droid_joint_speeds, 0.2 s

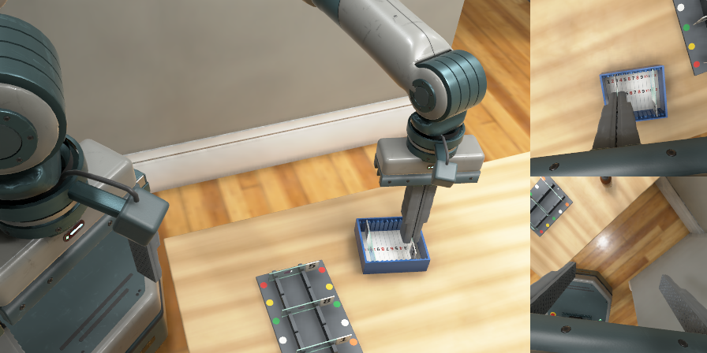R joints 98 40 -88 89 -84 97 -130, 662 -253 267, 0 0 -100, 0 -100 0, 128. L joints 79 12 -84 37 83 -79 -29, 821 168 43, 4 -6 -100, -81 -59 0, 0. Torso joints 715. Camera 925 -383 732, -37 57 -74, 84 54 0

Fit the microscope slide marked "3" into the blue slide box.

[0.00, 0.00, 0.00, 0.00, 0.00, 0.00, 0.00, 0.00, -0.02, -0.02, 0.00, -0.05, -0.01, 0.02, -0.02, 1.00, 0.000]
